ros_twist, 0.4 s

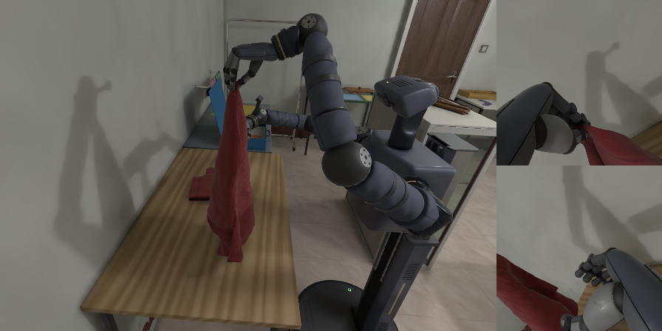R 574 -192 1179, -7 97 -24, 99 9 9, 57, tips 15 11 124, 21 83 126, 4 83 125, -13 84 122, -28 86 109. L 579 70 1444, 42 -4 -91, -90 8 -42, 0, tips 13 -41 124, 22 -51 126, 2 -50 125, -12 -47 122, -28 -49 109. Base. Camera 542 778 1607, -1 -87 -50, -100 -1 4

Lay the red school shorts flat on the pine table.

right_twist: {linear: {x: 0.009, y: -0.001, z: -0.094}, angular: {x: 0.46, y: 0.20, z: 0.00}}
right_gripper: {position: 0.057}
right_thumb: {thumb_x: 0.000, thumb_y: 0.000, thumb_z: 0.000}
right_index: {index_x: 0.000, index_y: 0.000, index_z: 0.000}
right_middle: {middle_x: 0.000, middle_y: 0.000, middle_z: 0.000}
right_ring: {ring_x: 0.000, ring_y: 0.000, ring_z: 0.000}
right_little: {little_x: 0.000, little_y: 0.000, little_z: 0.000}
left_twist: {linear: {x: 0.002, y: 0.002, z: 0.017}, angular: {x: 0.00, y: 0.00, z: 0.00}}
left_gripper: {position: 0.000}
left_thumb: {thumb_x: 0.000, thumb_y: 0.000, thumb_z: 0.000}
left_index: {index_x: 0.000, index_y: 0.000, index_z: 0.000}
left_middle: {middle_x: 0.000, middle_y: 0.000, middle_z: 0.000}
left_ring: {ring_x: 0.000, ring_y: 0.000, ring_z: 0.000}
left_little: {little_x: 0.000, little_y: 0.000, little_z: 0.000}
cmd_vel: {linear: {x: 0.000, y: 0.000}, angular: {z: 0.000}}
